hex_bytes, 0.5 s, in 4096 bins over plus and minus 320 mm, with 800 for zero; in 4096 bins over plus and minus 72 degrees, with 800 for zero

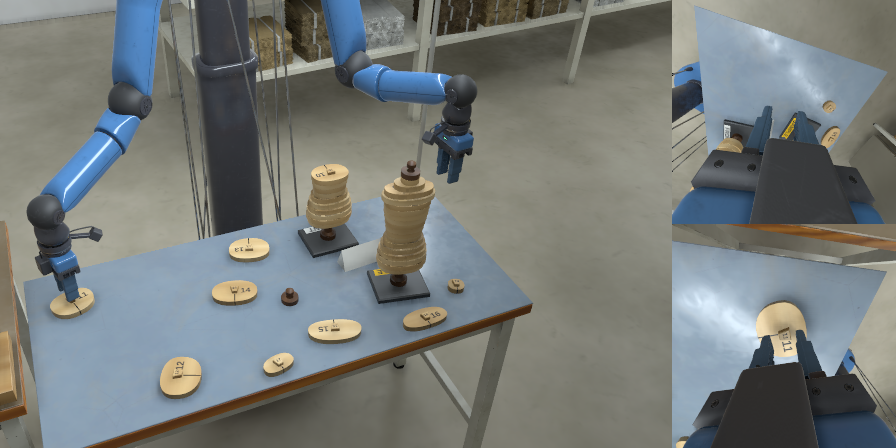R -586 1117 1162, 0 100 0, -66 0 76, 34. L 303 944 1421, 0 100 0, 48 0 -88, 34. Base. Camera 1166, 2 62 79, 100 -3 0

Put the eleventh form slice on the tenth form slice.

7FC80388D8017FD7F0FFF800800800800800800A3D800800800
